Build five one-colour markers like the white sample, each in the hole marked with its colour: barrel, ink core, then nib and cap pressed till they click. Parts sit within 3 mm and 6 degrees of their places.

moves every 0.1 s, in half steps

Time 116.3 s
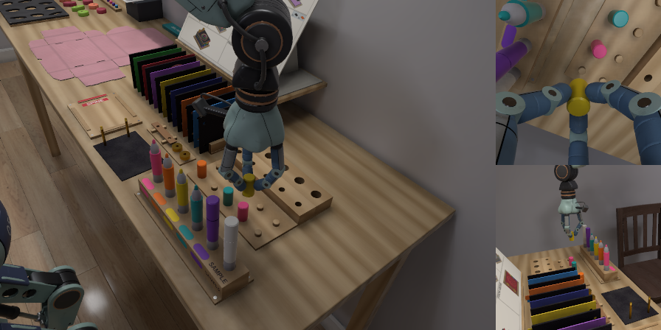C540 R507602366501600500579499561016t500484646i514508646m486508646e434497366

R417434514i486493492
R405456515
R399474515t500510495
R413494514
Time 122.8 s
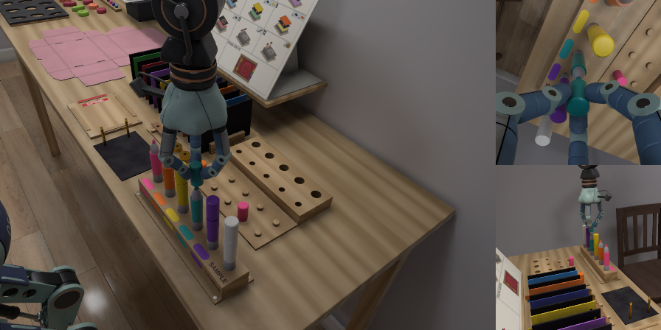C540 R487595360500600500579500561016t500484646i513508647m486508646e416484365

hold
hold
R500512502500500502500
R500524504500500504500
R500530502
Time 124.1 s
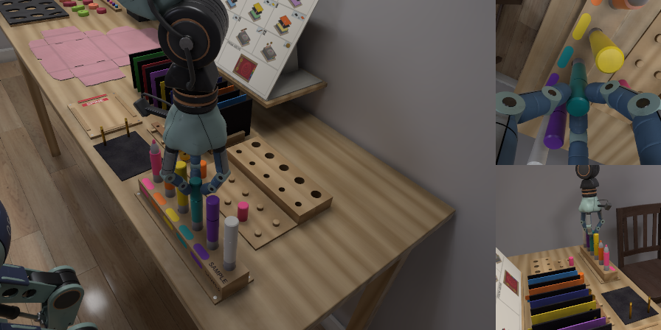C540 R487604361498600500579502561016t500484647i513508647m486508646e421487365

Rt500502499i497498499m502498499
R500498500t500499500i501500500m499501500
R500496500t500497500i503502500m497502500
R502492500t500495500i504503500m496502500
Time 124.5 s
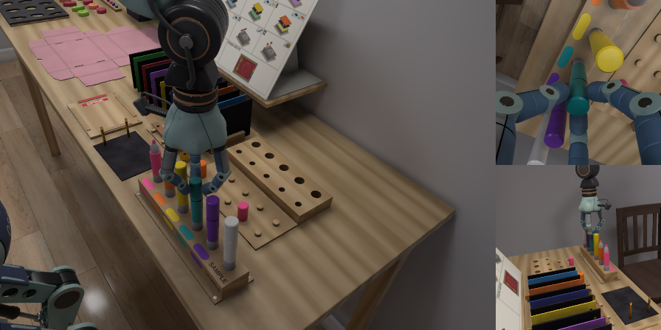C540 R487603361498600500579502561021t500481647i515509647m484510646e420487365

R508470505t500493500i507504499m494503500
R517452513t500495500i505503500m496502500
R542468531t500498500
R567502547
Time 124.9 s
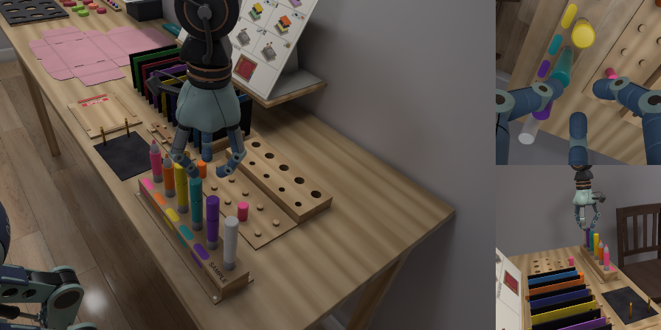C540 R493597365498600500579501561032t500476647i521512647m479512646e420487365

R576538551500500498500
R565562544
R544580531
R529592520
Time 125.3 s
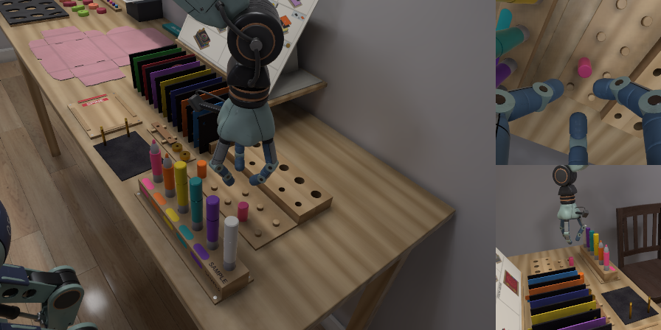C540 R506611374499600500579501561032t500476647i521512647m479512646e434497369

R517586511
R506568504502500496500
R500536500
hold
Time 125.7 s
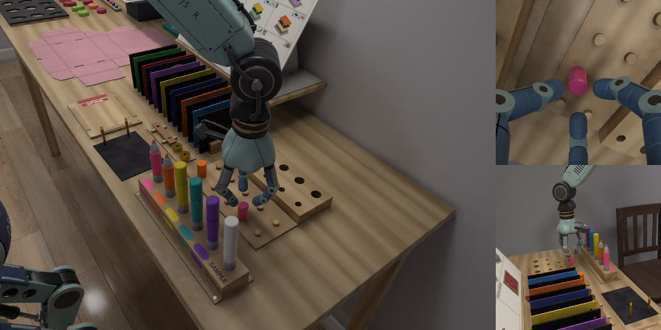C540 R507623375500600500579500561032t500476647i521512647m479512646e441504370

R500500500
hold
R500502500
R500514500
R500528498
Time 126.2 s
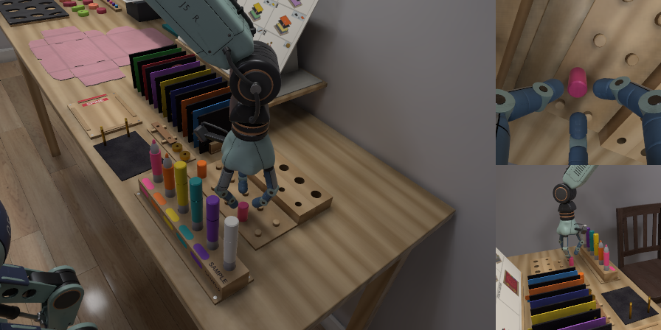C540 R507625375501600500579499561032t500476647i521512647m479512646e442505370

R500534498
R500532500t500505500i495497500m504498500
R500522500
R500510500t500505500i495497500
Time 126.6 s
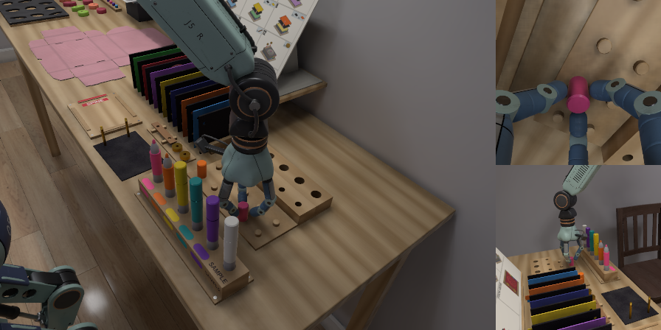C540 R507631375500600500579500561024t500480647i517510647m482510646e445508370

Rt500505500i495497500m504498500
R500500500t500505500i495497500m504498500
Rt500501500i499499500
Rt500501499i498498499m500499500
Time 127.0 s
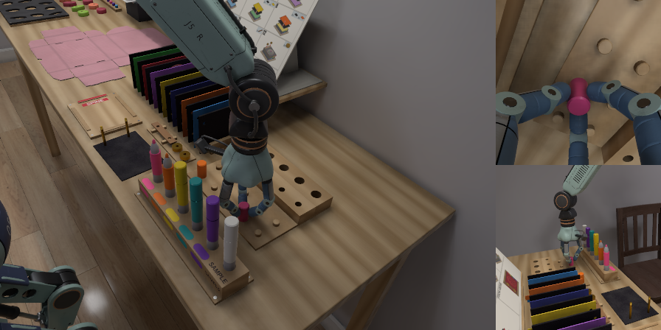C540 R507631375500600500579499561019t500483647i515509648m485509647e445508370

R500498500t500506497i493495496m505497497
R500480500t500510495i487492493m510494494
R498458502t500513494i484491491m513493492
R492430503t500508497i489494495m508495496
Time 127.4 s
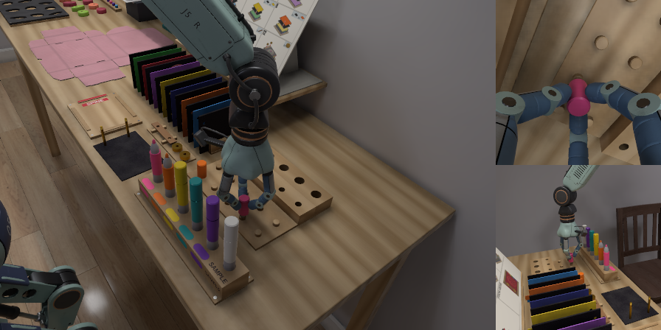C540 R507624375500600500579499561016t500485646i514508647m486508645e443506370

R484408505
R469404510t500508497i489493494m508495496
R455410515t500510496i487492493m510494495
R437422522t500511495i486492492m511493494
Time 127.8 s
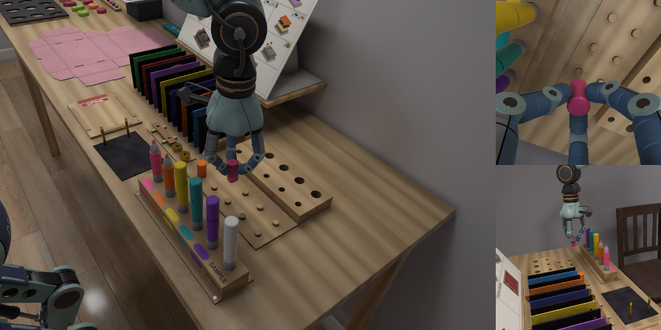C540 R499604377501600500579499561016t500485647i514508647m486508646e430494370

R424434527i485491492m512493494
R416452530
R408466532
R404480535
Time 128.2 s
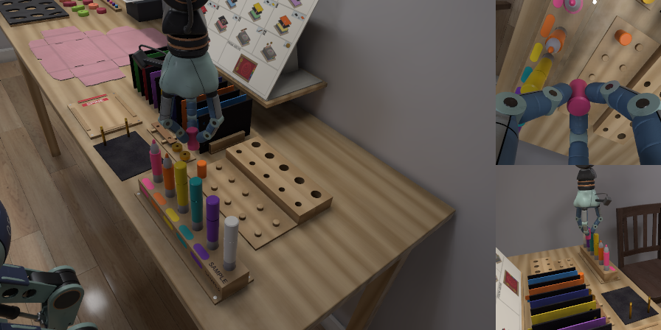C540 R480595384501600500579499561015t500485647i513508647m486508646e412483370

R406490533
R418500528
R437510522
R467510512t500509496i487493493m509494495
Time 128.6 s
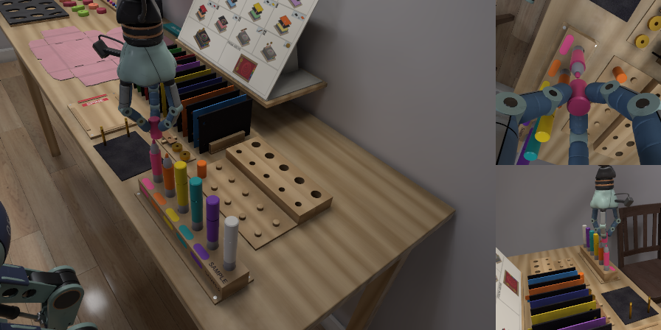C540 R464595389501600500579499561015t500485647i513508647m486508646e399479369

R490504505500500502500t500508496i489494494m507495496
hold
R502500500
Rm508495496
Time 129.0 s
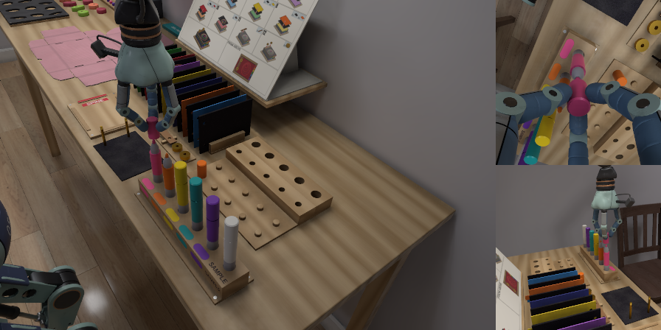C540 R464595389500600500579500561016t500485646i513508647m485508646e399479370

R500510500502500504500
R498522498504500506500
R500530498
R500532500
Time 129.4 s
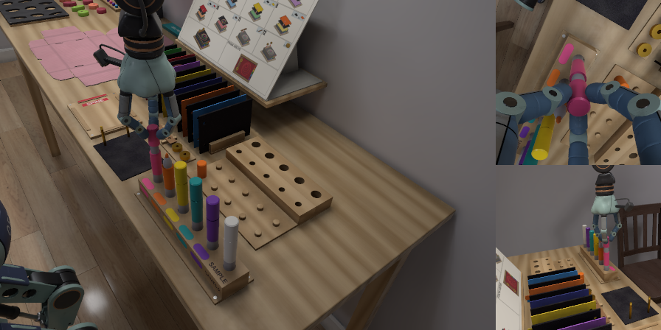C540 R464600389498600502579501561016t500485646i513508647m485508646e402480370

R498528500
R498520500
R500510500
hold
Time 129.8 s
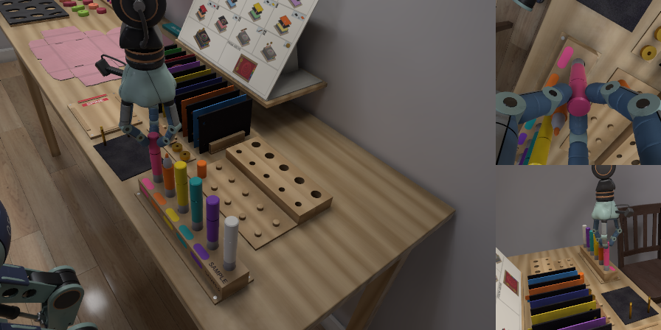C540 R463604389498600502579500561016t500485646i513508647m485508646e405481371

hold
Rt500506498i492495496m506496497
R500498500t500502499i497498499m502499499
Rt500499500i501501500m499501500
R502492500t500497500i503502500m497502500
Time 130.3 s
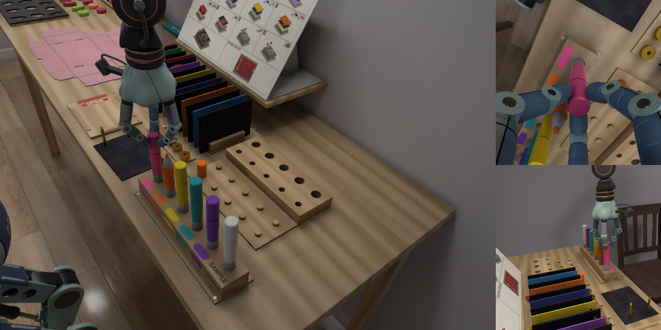C540 R463603389498600502579501561019t500483647i515509648m484509646e405481371

R508470505t500495500i504502500m496502500
R519452515t500493499i507504499m494503500
R544468533498500498500t500495500i505502500m497502501
R570500549
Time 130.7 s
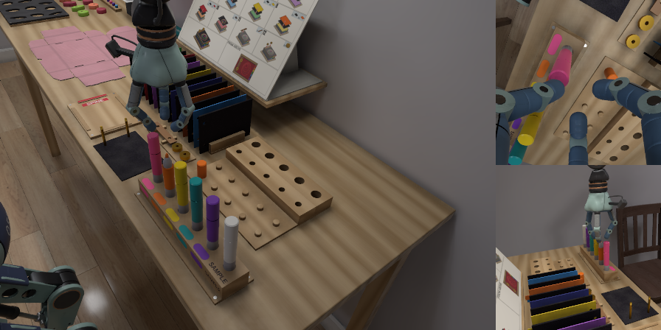C540 R470597394499600501579500561031t500477646i520512647m479512646e404481371

R576536553498500498500i501500500
R563562546
R542580531
R529592520500500498500
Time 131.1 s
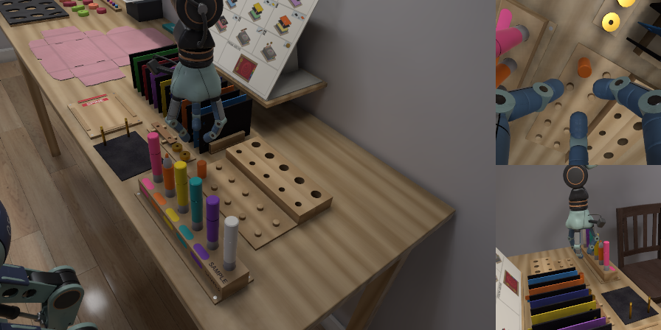C540 R482611403499600500579501561032t500476647i521512647m480512647e421490379

R517584511
R506568506
R500538500
R498514498500500498500
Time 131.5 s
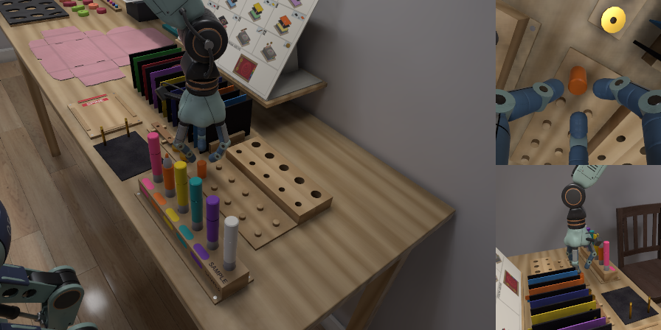C540 R484623404499600500579501561032t500476647i521512647m480512647e429497383

hold
hold
R500514500
R500528500
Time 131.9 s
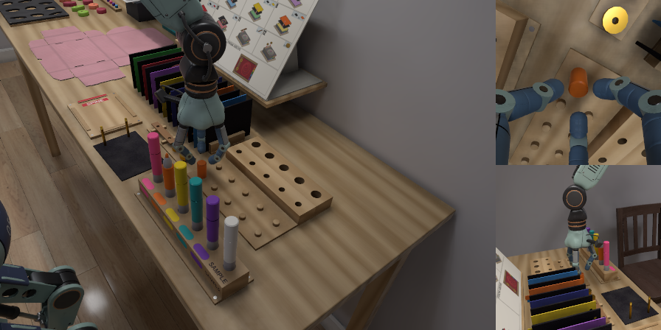C540 R484625404500600500579500561032t500476647i521512647m480512647e430497383

R500534500
R500532500t500505500i495497500m505497500
R500522500
R500512500t500505500i495497500m505497500
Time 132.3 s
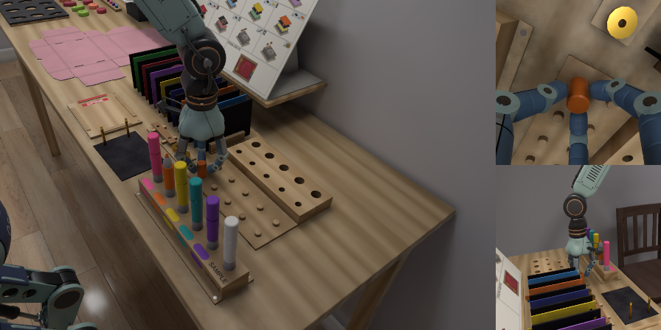C540 R484631404500600500579500561023t500480647i517510647m483510647e433500384

Rt500505500i495497500m505497500
Rt500505500i495497500m505497500
Rt500501500i499499500m503498500
Rt500504497i494496496m506496496
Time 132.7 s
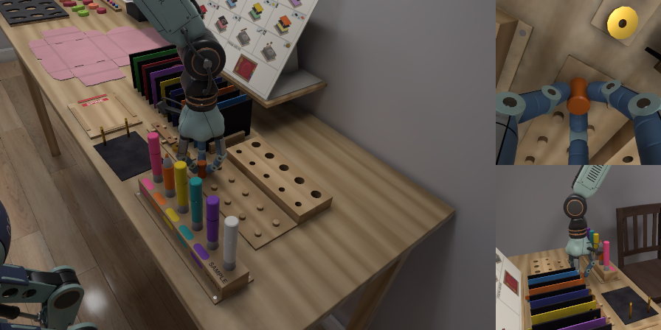C540 R484631404500600500579500561018t500483647i515509648m486509648e433501384

R500498500t500508495i489493493m511493493
R500482500t500512494i485492491m514492491
R500460498
R498434496
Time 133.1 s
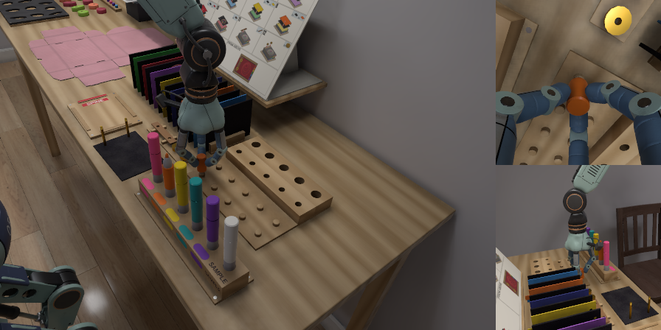C540 R484625404500600500579500561016t500483646i514508646m487508646e431498383

R495414492i487493493m512492493
R491406485
R486408475
R481414461
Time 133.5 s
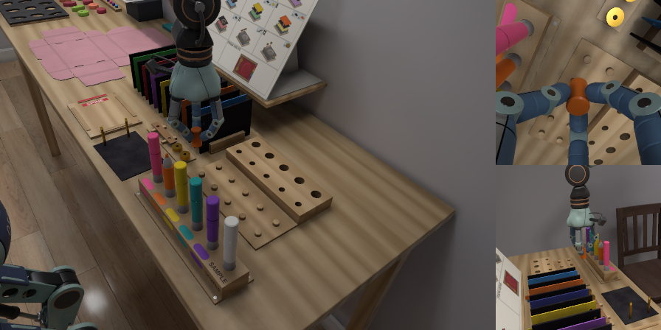C540 R482605400500600500579500561016t500483646i514508646m487508646e420489378

R474424446
R465442432
R461464425
R465488432
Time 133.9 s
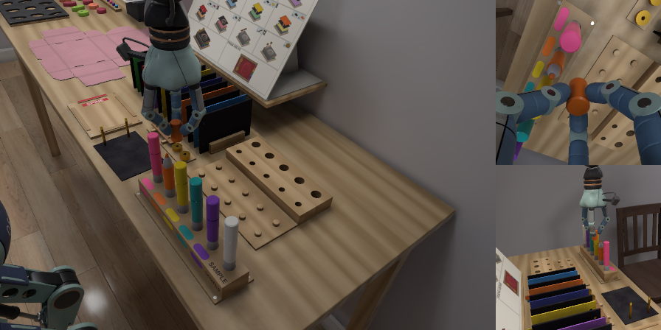C540 R474594385500600500579499561016t500483646i514508646m487508646e406481371

R474506448
R486510475
R495504492
R500500500
hold
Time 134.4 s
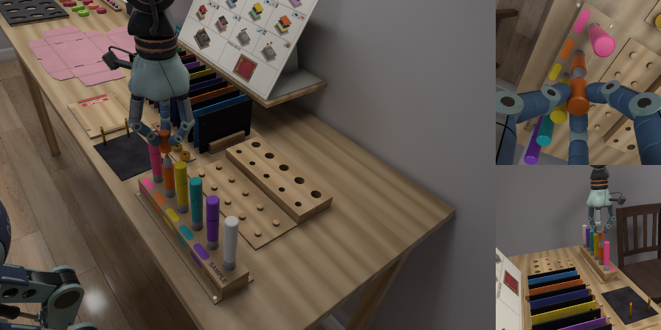C540 R471595380500600500579500561016t500483646i514508646m487508646e404480369

R500502500
R500512500
R500522500
R502530502498500500500
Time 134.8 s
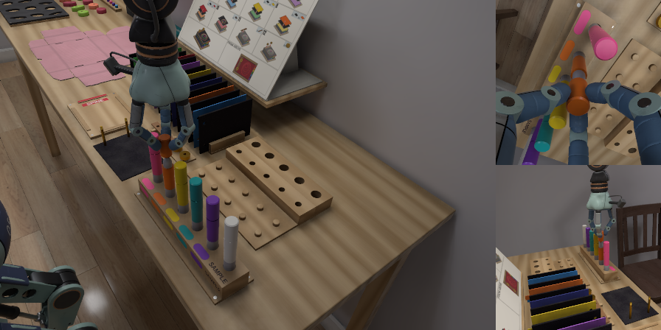C540 R472598380500600500579500561016t500483646i514508646m487508646e405480369

R502532500
R500528500
R498520500
R498512500
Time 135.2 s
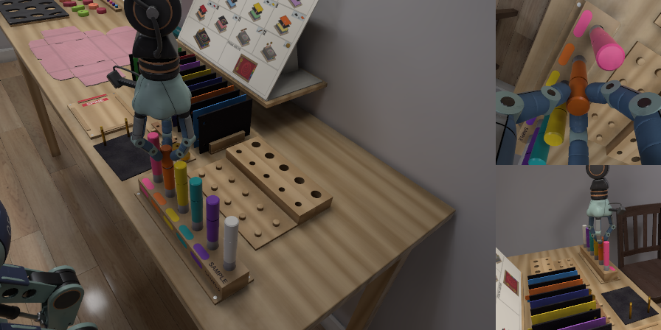C540 R471604380500600499579501561016t500483646i514508646m487508646e409482370

hold
hold
hold
R500498500t500506498i493496497m506496497
Rt500501500i499500500m501500500
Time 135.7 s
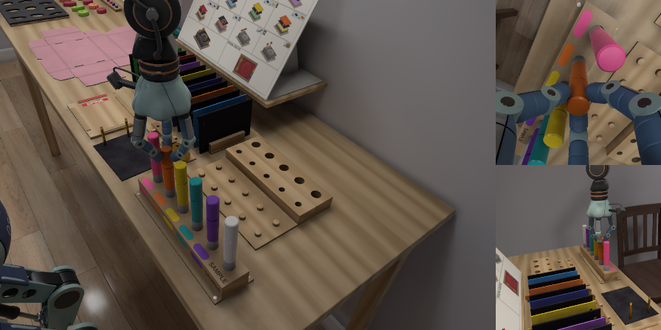C540 R471604380500600499579501561016t500483646i514508646m487508646e409482370

R502496500t500498500i502501500m498501500
R502494500t500497500i503502500m497502500
R500482500
R496468502t500505500i495497500m504497500
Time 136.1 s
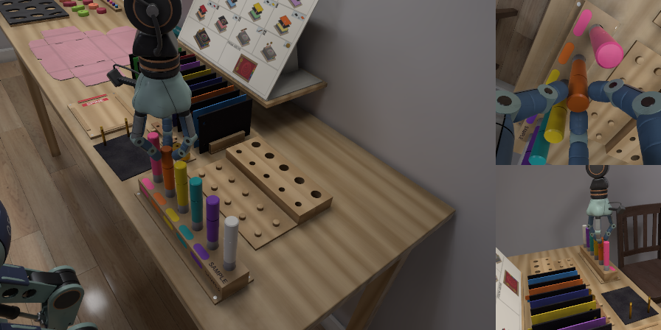C540 R472602380500600499579501561022t500480647i517510647m484510647e408482370

R483470519t500505500i496497500m504497500
R471482538502500500500t500505500i495497500m504497500
R463492545t500505500i495497500m505497500
R467498542t500505500i495498500
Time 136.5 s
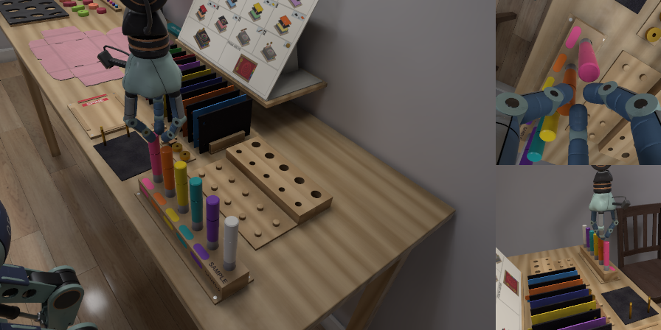C540 R466597386500600500579500561011t500486647i512506647m489507647e402479370

R480500525t500505500i495497500m505497500
Rt500505500i495497500m505497500
R500500500t500505500i495497500m505497500
Rt500501500i497499499m502499499
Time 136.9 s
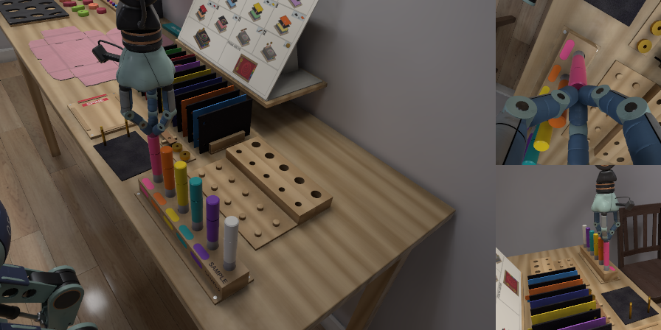C540 R464597389500600500579500561000t500492647i507504648m493504648e400479370

R500504500t500505497i493496496m507496496
R500522500t500506497i493496496
R500536500
R500532500t500505498
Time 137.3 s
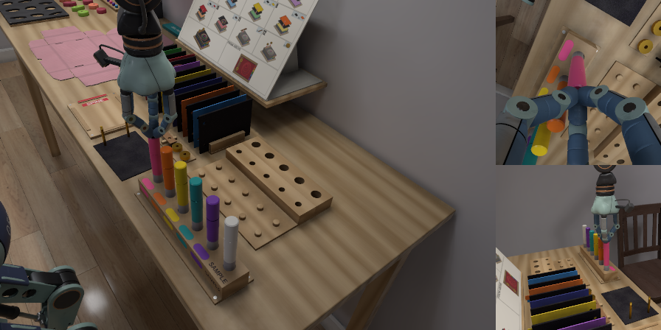C540 R464599390501600500579499561000t500492647i506503647m493503647e402479371

R498528500t500509496i489494494m511494494
R498508500t500512494i484491491m516491491
R502490494i484491490m516491490
R522484472t500512494
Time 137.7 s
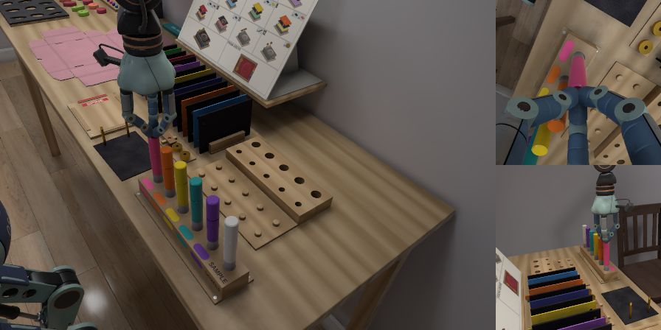C540 R464599389500600500579500561000t500493647i506503647m494503647e401479370

R539486451
R539496451
R528508466
R513524483
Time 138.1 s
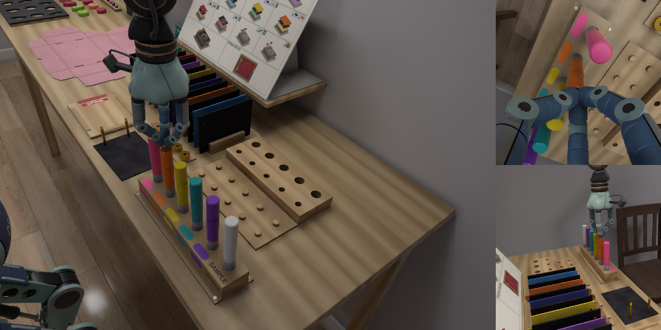C540 R471598380500600500579500561000t500493647i506503647m494503647e405480369

R502538496
R498532500t500509495i488493493m513493493
R498528500t500512493i484491490m516491490
R498510500t500512494
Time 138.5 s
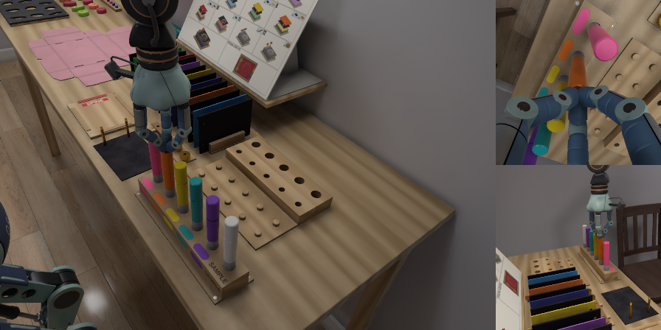C540 R472599380501600500579499561000t500493646i506503647m494503647e406481369

R502490496
R520484473
R537486451
R539498451
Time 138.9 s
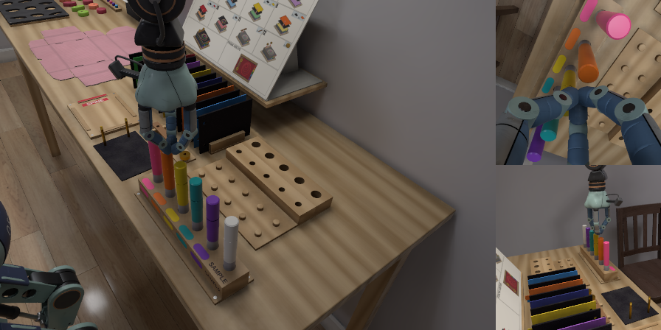C540 R476597374500600500579500561000t500493647i506503647m494503647e408481368

R528508468
R511526485
R502538498
R498532500t500509495i488493493m512493493
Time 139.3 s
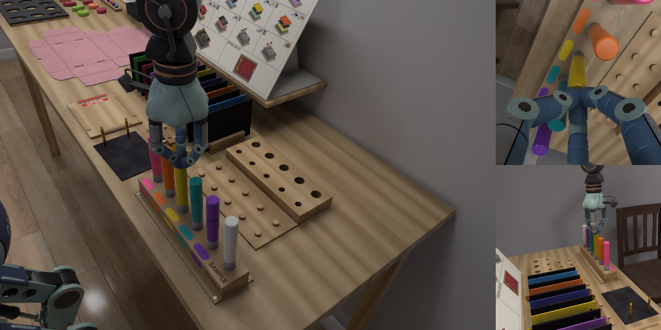C540 R480599370501600500579500561000t500493647i505503647m494503647e412483367

R498528500t500512493i484491490m516491490
R498510500500500502500
R502490496t500512494
R520484473
